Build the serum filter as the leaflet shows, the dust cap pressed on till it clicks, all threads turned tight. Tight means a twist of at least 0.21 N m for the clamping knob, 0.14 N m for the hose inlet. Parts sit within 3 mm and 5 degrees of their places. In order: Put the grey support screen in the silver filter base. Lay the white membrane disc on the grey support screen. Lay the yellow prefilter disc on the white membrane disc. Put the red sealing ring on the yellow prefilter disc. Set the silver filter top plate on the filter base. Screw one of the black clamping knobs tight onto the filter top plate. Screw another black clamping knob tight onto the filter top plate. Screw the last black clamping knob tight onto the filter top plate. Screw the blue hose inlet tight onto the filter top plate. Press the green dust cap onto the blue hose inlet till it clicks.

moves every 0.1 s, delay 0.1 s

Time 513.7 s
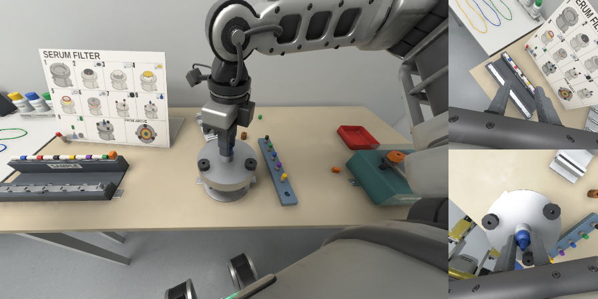C546 R501563311500600500554500584024e573505318 L387519300468582548576492564040e375512220 E478546

R499501500499560500500e499489495
R499501500499560500500
R500501500500560500500
R500501501500560500500
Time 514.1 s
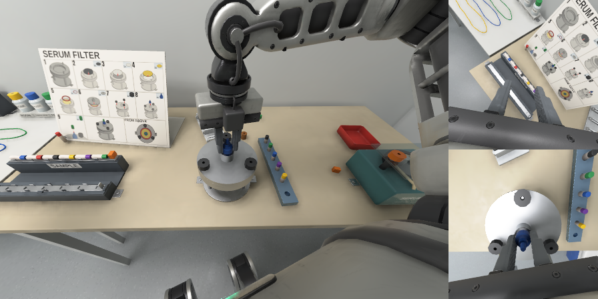C546 R501563311500600500599500512024e573501317 L387519300468582548576492564040e375512220 E478546

R500501501499560500500e498488495
R500501501499560499500
R500501501500556499500
R500501501500535499500
